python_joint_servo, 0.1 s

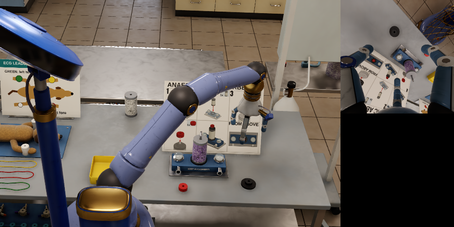R joints 59 40 10 60 -7 81 -150, 397 -456 260, 0 0 -100, -18 98 0, 115, tips 0 -66 147, 57 33 146, -57 33 147. Torso joints 567. Base. Camera -1065 -146 1391, 81 -1 -59, 1 -100 3
arm.servo_j([1.029, 0.690, 0.183, 1.041, -0.117, 1.417, -2.625])
arm.gripper.move(0.115)
arm.move_thumb(0.000, -0.066, 0.147)
arm.move_index(0.057, 0.033, 0.146)
arm.move_middle(-0.057, 0.033, 0.147)
torso.move(0.567)
base.move(0.000, 0.000, 0.000)

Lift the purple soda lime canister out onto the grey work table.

arm.servo_j([0.982, 0.617, 0.202, 1.084, -0.116, 1.449, -2.601])
arm.gripper.move(0.116)
arm.move_thumb(0.000, -0.066, 0.146)
